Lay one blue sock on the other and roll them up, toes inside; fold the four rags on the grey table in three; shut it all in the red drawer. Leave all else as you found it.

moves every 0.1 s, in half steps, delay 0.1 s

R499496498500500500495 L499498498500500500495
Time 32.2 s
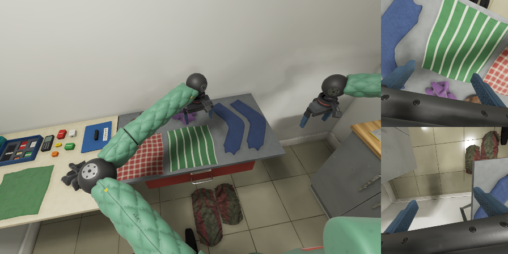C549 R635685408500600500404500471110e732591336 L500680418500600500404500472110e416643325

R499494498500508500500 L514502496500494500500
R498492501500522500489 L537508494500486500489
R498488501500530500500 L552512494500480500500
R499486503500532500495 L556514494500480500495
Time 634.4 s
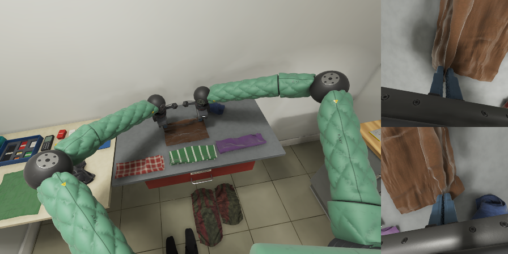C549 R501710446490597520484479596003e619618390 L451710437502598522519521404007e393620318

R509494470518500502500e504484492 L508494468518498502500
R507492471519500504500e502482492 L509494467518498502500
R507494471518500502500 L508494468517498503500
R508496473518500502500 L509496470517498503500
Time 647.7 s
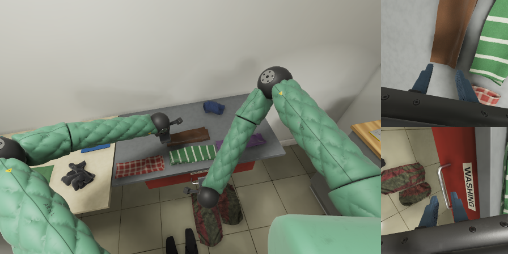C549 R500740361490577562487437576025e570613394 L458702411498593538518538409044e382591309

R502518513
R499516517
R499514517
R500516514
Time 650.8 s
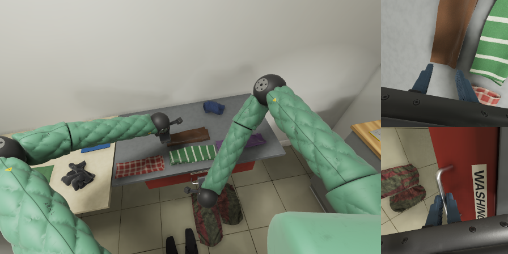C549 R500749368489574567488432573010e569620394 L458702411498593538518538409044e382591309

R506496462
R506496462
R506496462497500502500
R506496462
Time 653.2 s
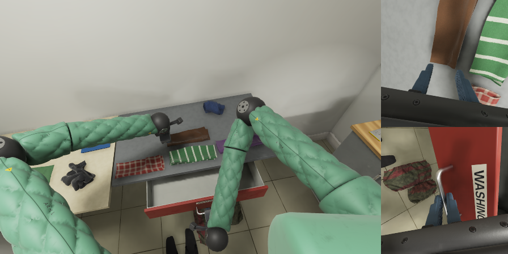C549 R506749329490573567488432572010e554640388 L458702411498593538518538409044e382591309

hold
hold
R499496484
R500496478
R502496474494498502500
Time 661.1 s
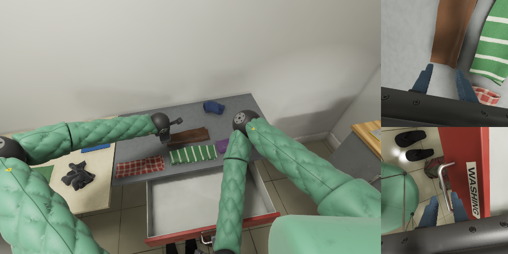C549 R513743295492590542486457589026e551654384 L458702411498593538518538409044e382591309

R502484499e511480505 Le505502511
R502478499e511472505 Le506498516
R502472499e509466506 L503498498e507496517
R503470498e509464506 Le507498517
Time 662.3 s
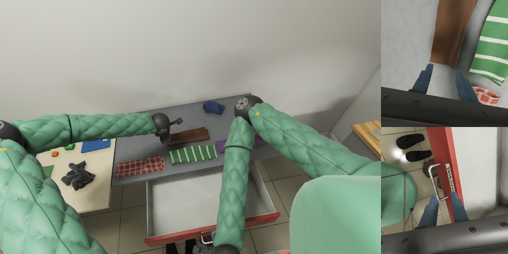C549 R513722295492590542486457589026e551635384 L458702411498593538518538409044e384582315

R502474499e510470508 Le506500513
R502480499e510476508
R502488499e510482508
hold
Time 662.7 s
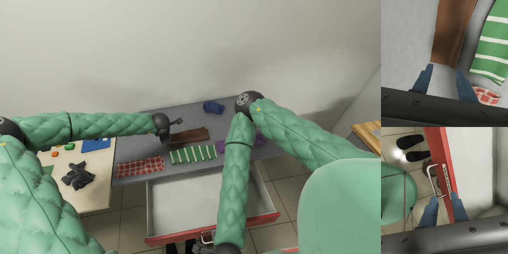C549 R512718295492590542486457589026e551630384 L458702411498593538518538409044e384580316

hold
hold
hold
R493490522497500499536
R482484545492500498532
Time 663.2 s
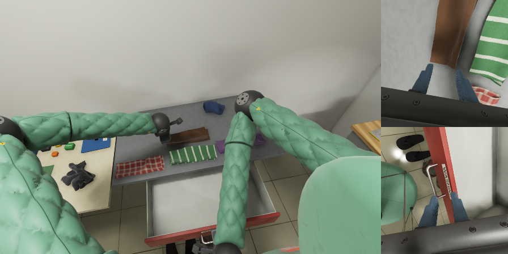C549 R512718295492590542486457589026e551629384 L458702411498593538518538409044e384580316

R479482555492500498500
R479482555492500498528
R478482550492500498500e557448527
R478482553492498498496e552448521
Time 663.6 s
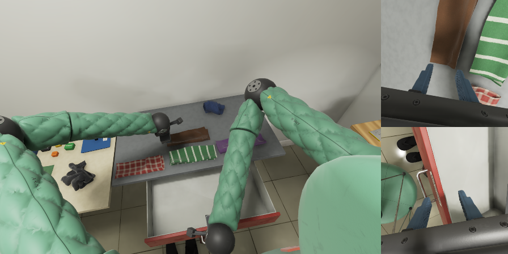C549 R508715306494593537485462592054e562619390 L458702411498593538518538409044e384580316

R478482553492498498500e554452519
R479482552492500498504e555460518
R480476549489500498500e553460515
R481472547487500499508e555462514
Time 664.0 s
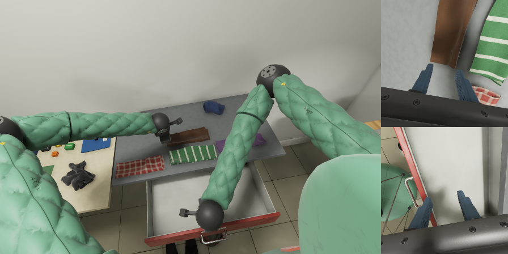C549 R502711318495595531484469594050e572609394 L458702411498593538518538409044e384580316

R479468545486500500500e553462511
R478470543486500497504e547470509
R478470543486500497500e547472509
R481470544484500498504
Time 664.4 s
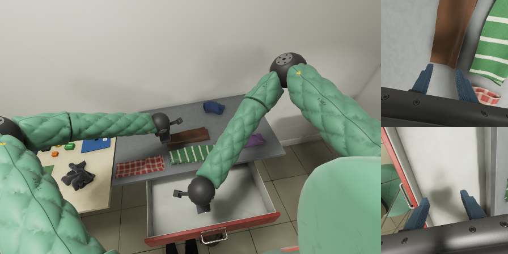C549 R497705328497598520484479596062e582601396 L458702411498593538518538409044e384580316

R481468547484500498500
R482472541487500499500
R489480524493500500500
R497492507497500499500
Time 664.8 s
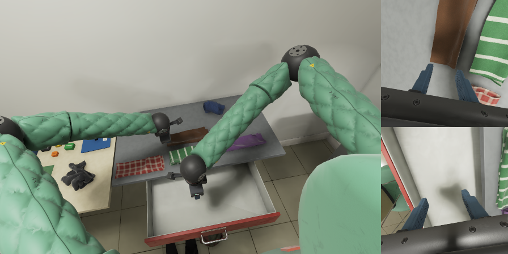C549 R493699338498600509483490598066e590596397 L458702411498593538518538409044e384580316

hold
hold
R515502526 L505500489494500499503e501518504
R528506556497502502497 L507502478491502497505e493526497
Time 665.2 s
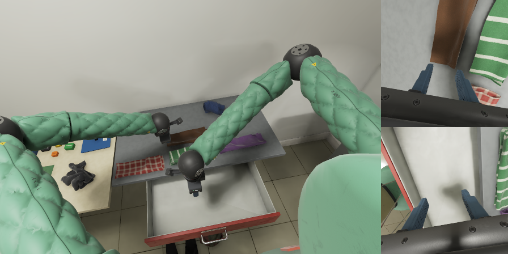C549 R492698339498600508483492598066e590596397 L458702411498593538518538409044e384580316

R532508565495502503500 L508504476489502495500e492528496
R532508565496500505497 L509506474488502496503e493528497
R529506565498500504500 L508504476488502496500
R529506565497502502500 L505502475489502495503
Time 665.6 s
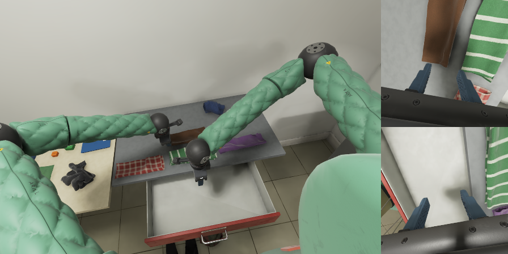C549 R498700353496600505484494599062e605595398 L459704406502595530518530406051e382584314

R529506565495502503500 L505504475488502493500
R529506565495500503500e552502494 L507506474487502494500
R531506564497500502500 L508506476488502496500
R530506567498500504496 L508504476489502495504
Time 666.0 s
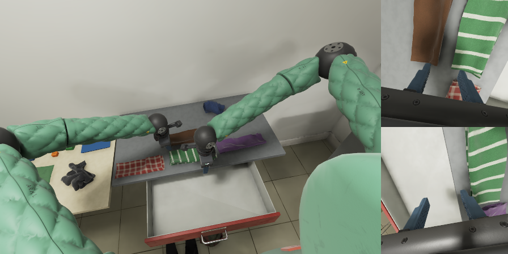C549 R504702368494600502485497599062e618595397 L460705401506597522518520404054e380585312

R529508565496502505500 L508502476489502495500
R527508562 L508504476488502496500
R518512553498500501500 L509510477489502498500
R506520542 L507514478492502498500e510514515
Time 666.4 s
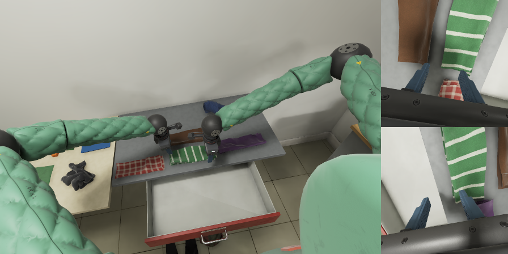C549 R510704382492600500486499599058e628597395 L461707396510599513517511402058e380587311

R500524536501500497500 L508516480492502498500
R500526536 L509516482492500498500
R502526535 L510518479490500499500
R502522532 L511516481492502498500
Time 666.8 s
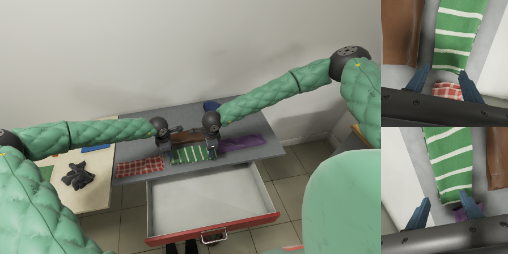C549 R510710392493600499485500599058e628600395 L463711392511599506516504401058e380588313

R503520519 L508516487494502499500
R502518506e485512503 L503516493
R502516499e481510503 L501516497
R501516497e485518503 L499518498e510518515
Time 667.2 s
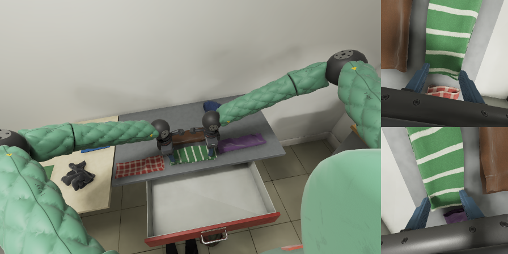C549 R511715396493600499486500599058e627602396 L464715389512599502515500401058e381591314

R501516497e488524501 L500516500
R502514499 L503514501
R502510499 L503510498
hold
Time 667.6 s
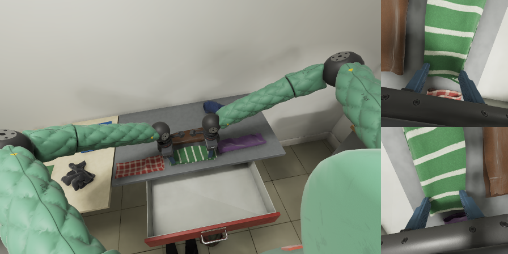C549 R510719396493600499486500599058e626604396 L464719390512599502515500401058e382593315

hold
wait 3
R501496497
hold
hold
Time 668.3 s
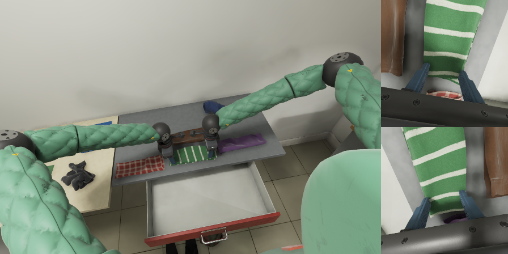C549 R510720396493600499486500599058e626604396 L464720390512599502515500401058e382593315

hold
R500500500500500500494 L499498498500500500493
R499502503 L500500500
R501502502499498498500 L500502500
R502502499 L502502499
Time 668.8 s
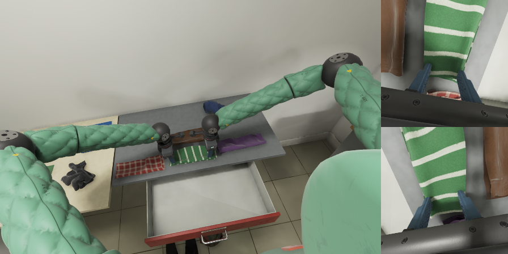C549 R510720397493600499485500599052e625605396 L464720390512599502515500401051e382593315

R502502499
hold
hold
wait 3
L502500499
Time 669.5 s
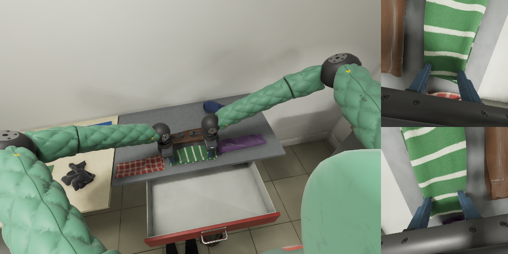C549 R510721397494600499485500599052e625605396 L464721390512599502515500401051e382594316

R502500499 L502502499
R502504499 L502504499
R501504497
R501504497 L503502498
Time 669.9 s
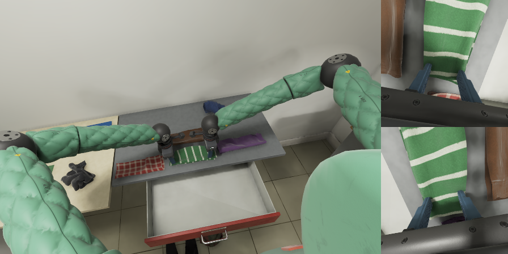C549 R510722397494600499485500599052e625606396 L464722390512599501515500401051e383594316

R502504499
R502502499 L501502497
R501504497 L502502499
R501504497501500502493 L502502499500500500494
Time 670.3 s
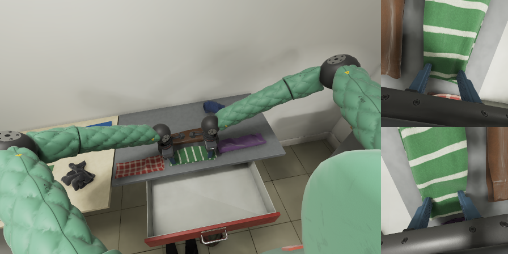C549 R510723397494600499485500599052e624606396 L464722390512599502515500401051e383595316

hold
R502502499500500500500 L502504499
R502504499
hold
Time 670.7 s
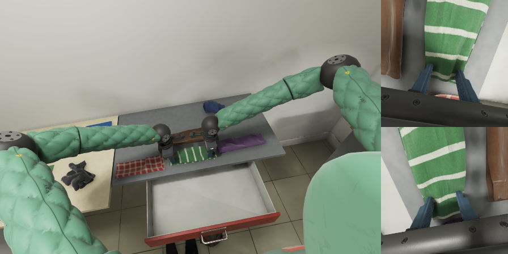C549 R510723397494600499485500599045e624606396 L464722390512599502515500401045e383595316

hold
R502502499500500500495 L502504496500500500494
hold
L501502497
R501504497
R501502497500500500493 L502504499500498500494
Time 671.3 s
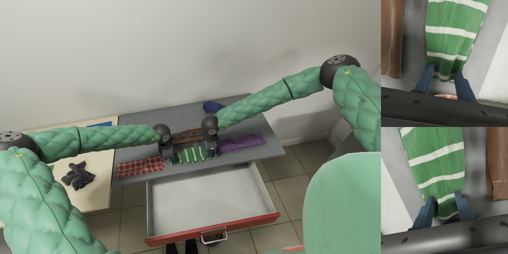C549 R510723397494600499485500599041e624606396 L464722390512599502515500401040e383595316

hold
hold
L502502496
R502504496498500501494 L502502496500500500494
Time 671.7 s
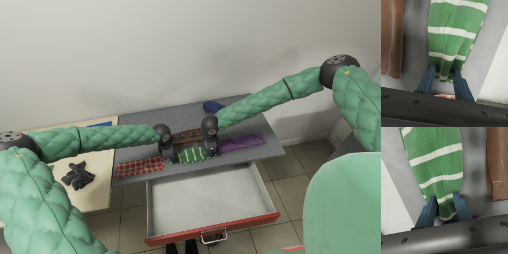C549 R510723397494600499485500599034e624606396 L464722390512599502516500401034e383595316

L501504497
R503502498500500500500
hold
R501504497500500500494 L501502497500500500493
hold
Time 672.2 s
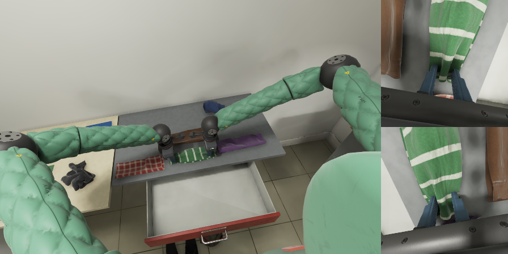C549 R510723397494600499485500599028e624607396 L464722390512599502515500401029e383595316

L502504499
hold
R502502496500500500493 L501504497500500500494
hold
hold
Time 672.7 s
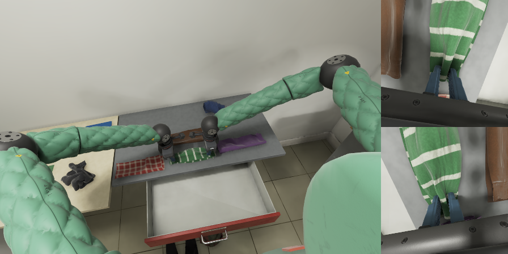C549 R510722397494600499485500599017e624606396 L464722390512599502515500401017e383595316

R503504498
R503504498498500501494 L501502497500500500493
hold
R501504497500500500500 L502504499
hold
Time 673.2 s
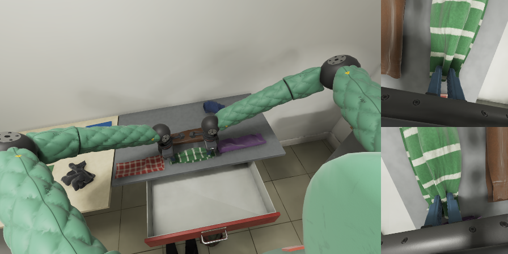C549 R510723397493600499485500599012e624607396 L464722390512599502515500401012e383595316

R503502498500500500495 L501504497501500502495
hold
R502504499 L502504496500500500500
hold
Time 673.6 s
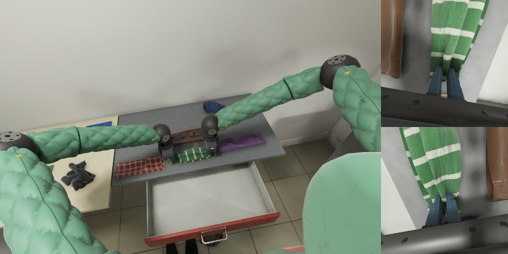C549 R510723397493600499485500599010e624607396 L464722390512599502515500401010e383595316

R502504499500500500495 L501502497500500500495
L501504497
hold
R503502498
